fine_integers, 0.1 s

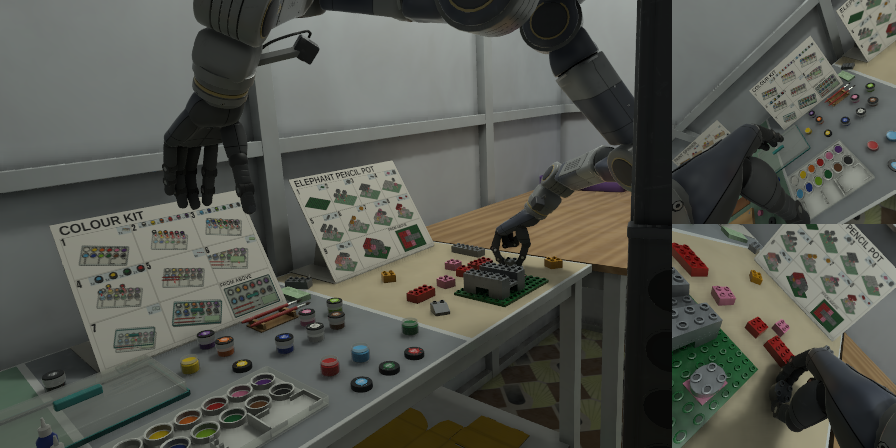R 215 -433 19, 0 0 -100, 100 -5 0, 23, tips 15 29 124, 24 67 125, 6 68 125, -10 40 63, -21 39 57. L 363 399 330, 0 0 -100, -95 30 0, 96, tips 15 12 123, 21 -106 124, 4 -106 125, -13 -107 122, -28 -104 102. Base. Camera -95 856 422, 53 -82 -21, -85 -52 -9
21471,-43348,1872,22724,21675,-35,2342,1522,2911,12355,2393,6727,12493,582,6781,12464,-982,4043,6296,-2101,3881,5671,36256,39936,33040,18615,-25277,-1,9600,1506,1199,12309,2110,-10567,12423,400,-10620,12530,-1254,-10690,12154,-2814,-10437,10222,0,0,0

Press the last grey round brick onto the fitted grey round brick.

21469,-43345,1880,22724,21676,-36,879,1916,6194,10954,2161,4845,11895,584,5000,11767,-984,4047,6057,-2002,3983,5413,36232,39950,33040,18616,-25278,-3,9600,1501,1197,12309,2112,-10565,12424,400,-10619,12530,-1256,-10691,12154,-2816,-10436,10223,8,10,0
